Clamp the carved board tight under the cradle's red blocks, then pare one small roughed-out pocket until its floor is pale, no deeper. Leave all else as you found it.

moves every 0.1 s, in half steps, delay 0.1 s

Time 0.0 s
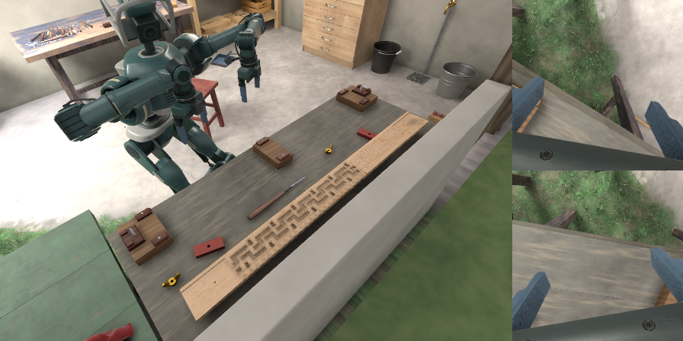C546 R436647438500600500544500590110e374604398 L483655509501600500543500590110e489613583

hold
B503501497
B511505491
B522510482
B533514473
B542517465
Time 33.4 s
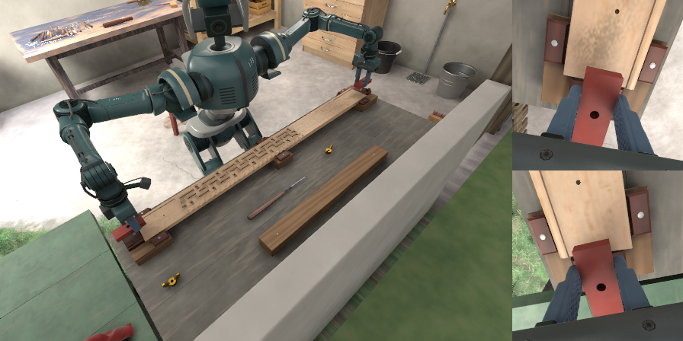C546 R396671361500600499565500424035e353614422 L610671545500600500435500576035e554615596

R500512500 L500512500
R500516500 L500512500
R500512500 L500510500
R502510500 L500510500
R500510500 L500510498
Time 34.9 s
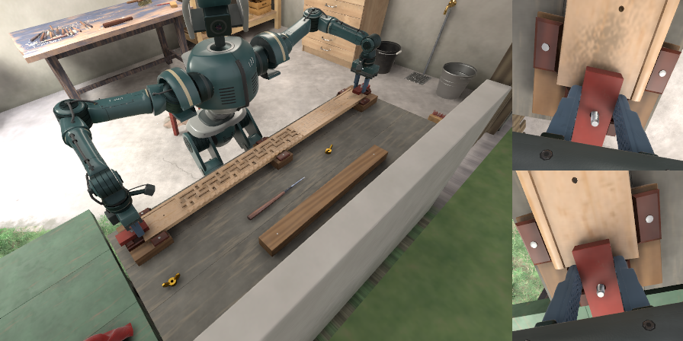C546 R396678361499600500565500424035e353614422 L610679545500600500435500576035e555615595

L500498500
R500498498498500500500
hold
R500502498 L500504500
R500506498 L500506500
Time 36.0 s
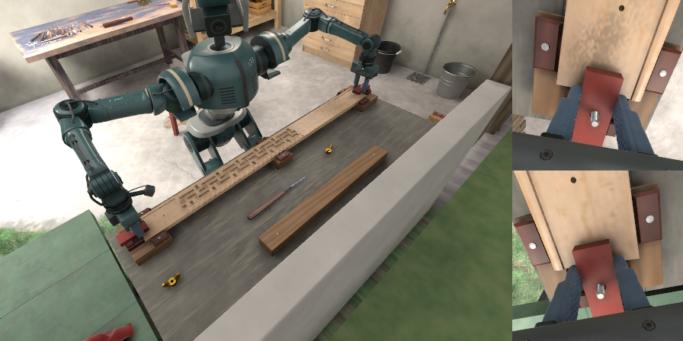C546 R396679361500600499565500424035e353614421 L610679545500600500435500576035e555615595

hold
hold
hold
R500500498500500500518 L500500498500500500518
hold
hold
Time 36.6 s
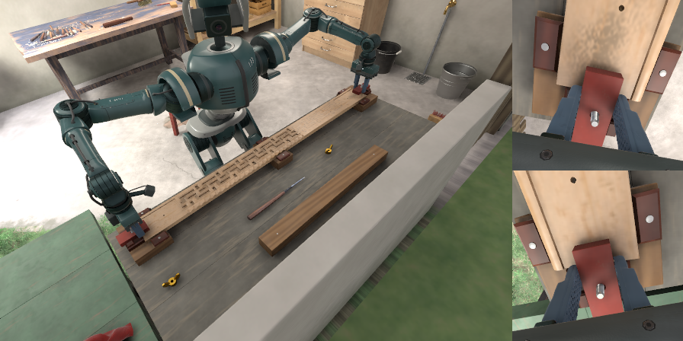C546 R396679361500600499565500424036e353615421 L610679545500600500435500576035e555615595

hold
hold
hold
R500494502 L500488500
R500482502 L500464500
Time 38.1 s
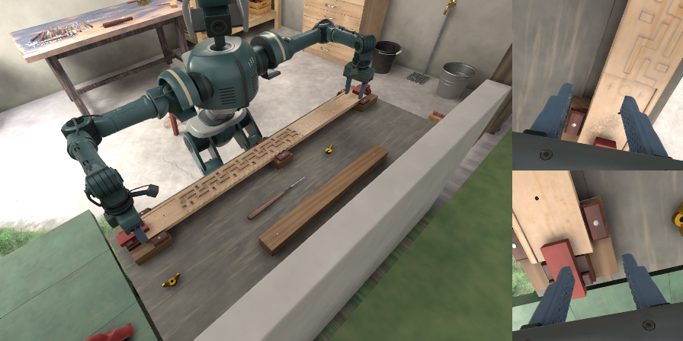C546 R406666350500600500561500421053e361623410 L592667512501600500427500568053e567625583

R538504458 L450502405500492502500e547542415
R538504458500504502500 L450502405500492500500
R538504458500506502500 L450502407500490500500
R540504458498506500500 L448504406500490500500e529512402
R540504458498504500500 L448504406500490500500e524490407
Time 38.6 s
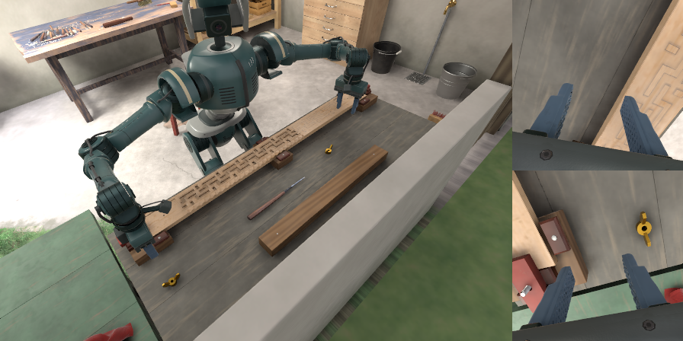C546 R416667339500600500557500418053e373632399 L578667486500600500421500562053e579636560

R537502460500504500500 L450502407500490500500e519474410
R538502458500504500503 L448504404500492500503e512476404
R538502458498506500500 L450504407500492500500e504480402
R534502463 L453504416498492500500e498478411
R528502472500504502500 L463502433498492500500e495484431
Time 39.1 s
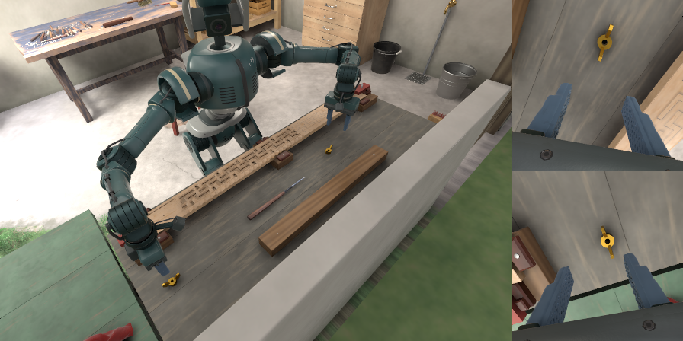C546 R425668329500600500553500416056e389636391 L566668464500600501417500556056e583632534

R517502482 L476500457
L488500481
R500500498
hold
hold
R493546502500486498500 L498546501500514500500
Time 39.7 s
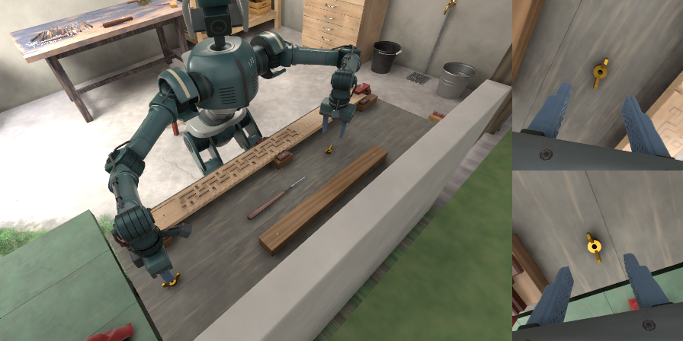C546 R429668325499600500552500415056e396636388 L560668454500600500415500553056e582630523

R486588505500474498500 L495590503500524500500
R488592505500478500500 L495594503502522500500
R493570502500490500500 L498572501500512500500
R498556501500496500500 L500558502
R500550500 L500550502
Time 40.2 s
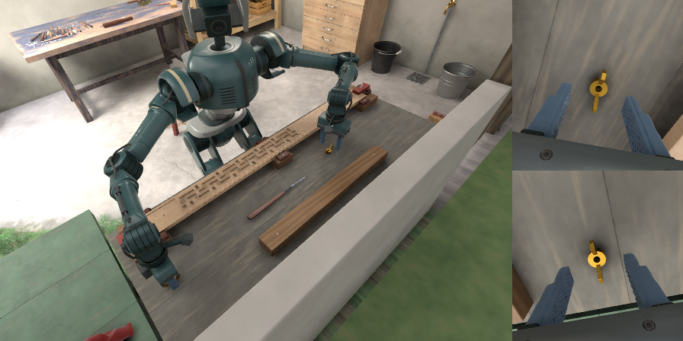C546 R427684326499600500563500422056e391641390 L559684454500600501423500564056e582637525

R500530500 L500530500
R500510500
hold
R500500500500500500460 L500498500500500500460
R500500500500500500460 L500498500500500500460
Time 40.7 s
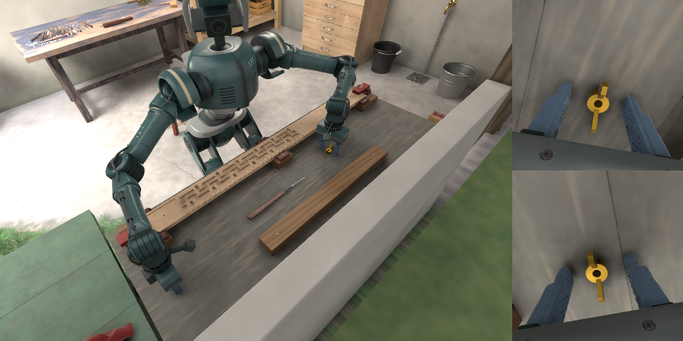C546 R426692326499600500564500423056e391644391 L559693454500600500423500564056e581640525

R500500500500500500460 L500500500500500500460
R500500500500500500460 L500500500500500500460
R500500500500500500467 L500500500500500500463
hold
hold
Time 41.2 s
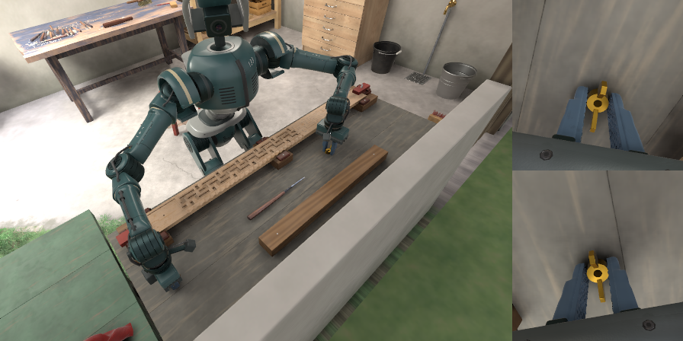C546 R426692326500600500564500423022e391644391 L559692454500600500423500564022e581640525

hold
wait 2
R500472500 L500478500
R500440500 L500454500e504474499
R500410500 L502430500
R498396500500498500500 L501420502
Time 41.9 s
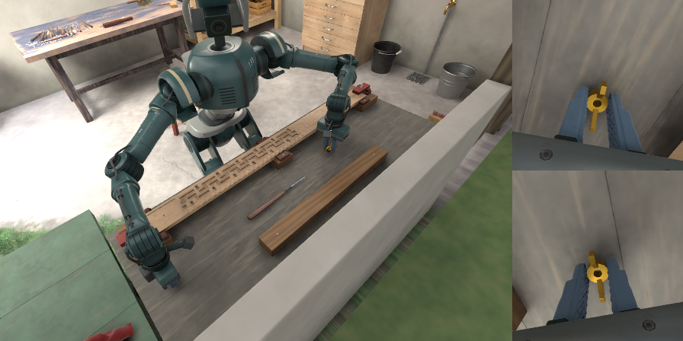C546 R426686326500600500564500423021e391642391 L559688454500600500423500564021e582638525

R495402505500486500500 L503414505
R489420512500470500500 L506416510500498500500
R483452516500444500500 L519434532500490500500
R480478520500420498500e468484511 L532454554500482500500e506466557
R477494525502408499500 L538476570500478500500e506470580
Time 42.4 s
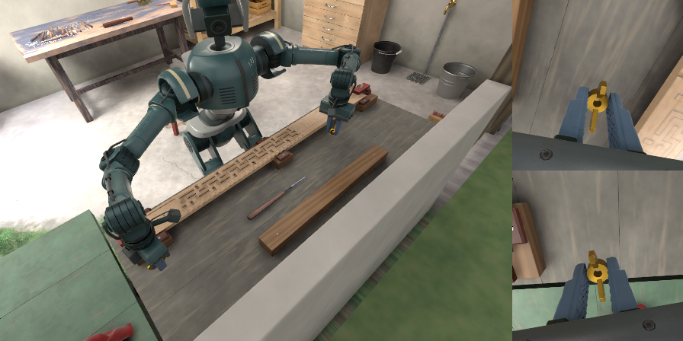C546 R425665327500600499575500434021e391635390 L560669456500600500422500563021e583630527

R475498527502406499500 L541492574502478500500e499480584
R475502527502406499500 L543500575502478500500
R475502527500406498500 L543500575500476500500
R475500527500404498500 L542500577500476500500
R475500527500406498500 L542500577500478500500
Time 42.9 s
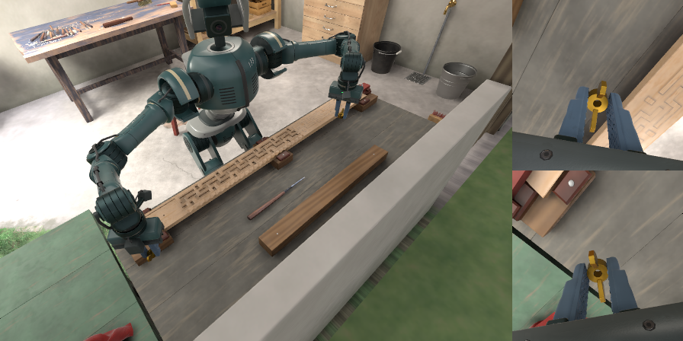C546 R418664334500600500598500520021e380633394 L572664476500600500410500544021e582625549

R475500527500406498500 L543500575500478500500
R473500526500404498500 L543500575502476500500
R475498527500406498500 L541500574502476500500
R475500527500406498500 L543500575500478500500
R475500527500406500500 L543500575500478500500
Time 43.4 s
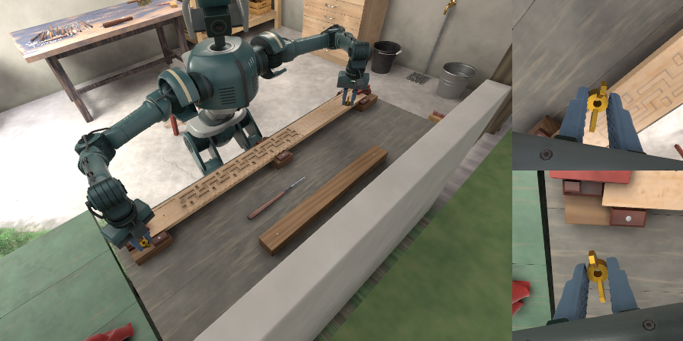C546 R412664341501600500555500583021e370630401 L582664495500600500403500526021e576626569

R473500526500404500500 L542500577500476500500
R475500527500404500500 L542500577500476500500
R475498527500406500500 L543500575500478498500
R475498527500406498500 L543498575502478499500
R473500526502404499500 L543498575502478500500
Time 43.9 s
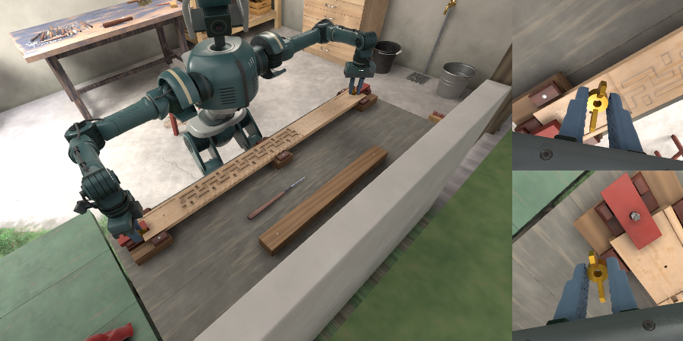C546 R405664348500600500472500596021e362624408 L593664515500600500400500505021e566625585

R473500526502404499500 L543500575500476500500
R475500527500404498500e476486531 L543500575500476500500
R475498527499406498500e477484533 L543500575500478500500
R475498525500408498500e479484532 L541500574500478498500
R480500520500424500500e485484525 L534500560500482498500
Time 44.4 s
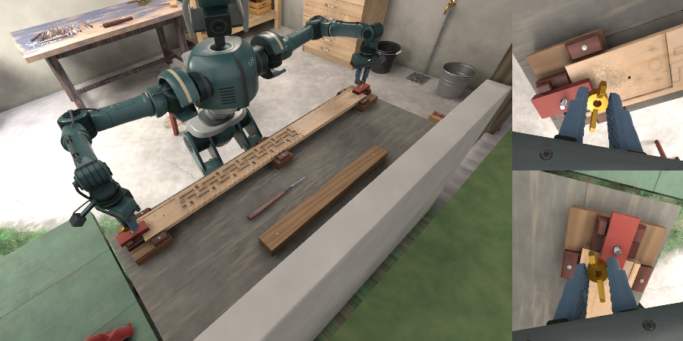C546 R398664356500600500405500533021e356619417 L606664537499600500402499482021e558624593

R486500515500446500500e489492518 L525500541500486500500
R492500508500470500500 L513500522
hold
hold
hold
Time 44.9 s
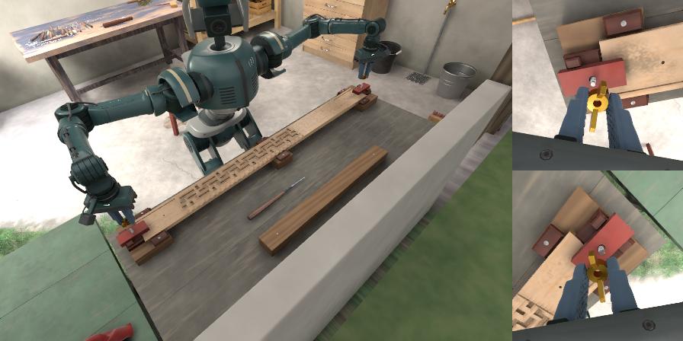C546 R394664359500600500400500490021e353617421 L611664547500600500404500472021e556623595

hold
R498516500 L504516501
R496532499 L508530502
R494534499 L507534504
R496526499 L503526503
